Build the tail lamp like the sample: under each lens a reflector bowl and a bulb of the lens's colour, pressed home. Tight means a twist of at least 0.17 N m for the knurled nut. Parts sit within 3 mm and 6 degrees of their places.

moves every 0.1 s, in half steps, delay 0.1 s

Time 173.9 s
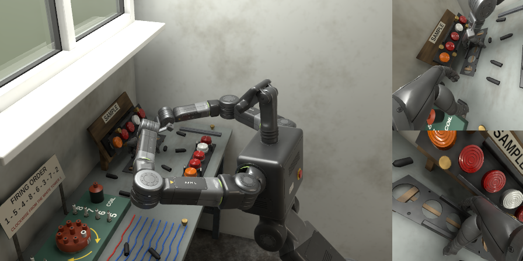C531 R448775668500600500404500526096t515482621i521606624m504605625r488605622l472603603e549720681 L453741599500600498553498415072t515497624i524410625m507410625r490460566l479460560e470701500

Ri500502499m500495500r500495500l500497502
Rm500495500r500495500l500496502
Rt500498499m500495500r500495500l500496502
Rm500495500r500495500
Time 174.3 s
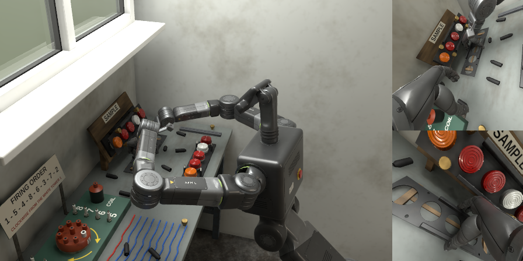C531 R448775668500600500404500527094t515489623i520599626m504598625r488599621l472599605e549720681 L453741599500600498553498415072t515497624i524410625m507410625r490460566l479460560e470701500

Rm500495500r500495500l501497501
Rt500499500m500495500r500495500l501496502
Rm500495500r500495500
Rt500514503i501502499m500499500r500501500l500501500
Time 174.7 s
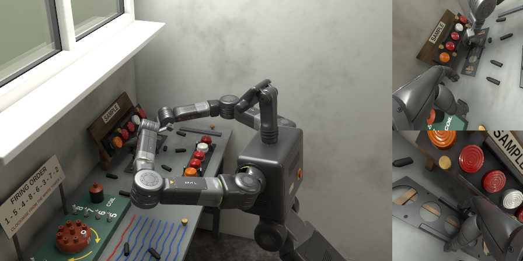C531 R448775668500600500404500527095t515486622i520599626m504593625r488593621l473594607e549720681 L453741599500600498553498415072t515497624i524410625m507410625r490460566l479460560e470701500

Rt500527504i500496501m500498500r500503500
Rt501536503i500490502m500494500r500502500
Rt500533502i500489502m500488499r500493501
Ri500488502m500486499
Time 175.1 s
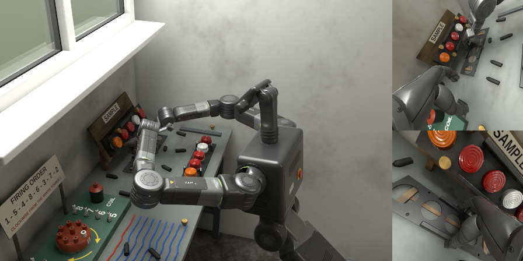C531 R448775668500600500404500527088t516493624i521598626m504595625r488596621l473594607e549720681 L453741599500600498553498415072t515497624i524410625m507410625r490460566l479460560e470701500

R502496498
R506492498t499531502
R514488496m501488499
R522484495
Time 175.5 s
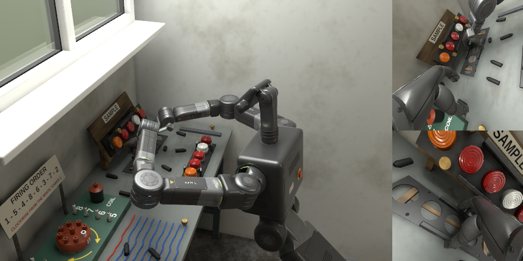C531 R448774668500600500404500527088t516492624i521597627m504594625r487594622l473594607e549720681 L453741599500600498553498415072t515497624i524410625m507410625r490460566l479460560e470701500

R532476491
R542466487
R538462489t498533502i500491502
R522464495
